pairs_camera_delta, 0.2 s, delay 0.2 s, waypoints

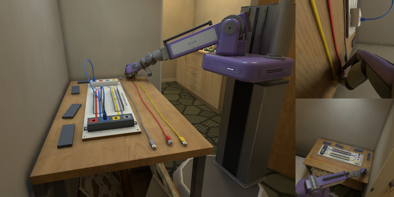R -130 -154 1408, -25 37 90, -95 11 -31, 7, tips 15 29 122, 15 65 123, 6 37 87, -8 31 78, -18 32 71. Base. Camera 349, 0 -94 -35

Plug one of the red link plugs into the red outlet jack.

position x=+0 y=+2 z=+0 rotation rx=-0.2 ry=+0.5 rz=+0.0 grip=+1 thumb thumb_x=+0 thumb_y=+0 thumb_z=+0 index index_x=+0 index_y=-1 index_z=+0 middle middle_x=+1 middle_y=-1 middle_z=+0 ring ring_x=+0 ring_y=+0 ring_z=+0 little little_x=+1 little_y=+0 little_z=+0 | base forward=+0 left=+0 turn_left=+0.0
